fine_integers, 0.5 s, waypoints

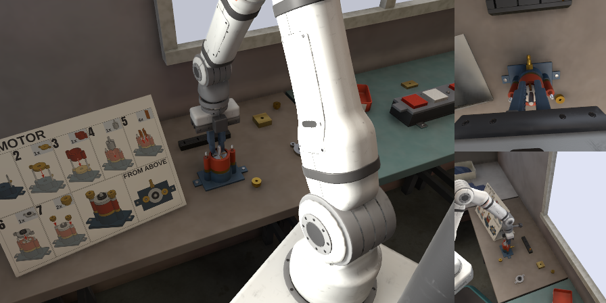R 457 -142 94, 0 0 -100, -48 -88 0, 14. Camera -44 389 698, 50 -57 -65, -77 -64 -3
45665,-14191,9374,30438,-7710,20,1385

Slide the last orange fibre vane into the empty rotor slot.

46308,-14957,12874,30412,-7863,-19,1387
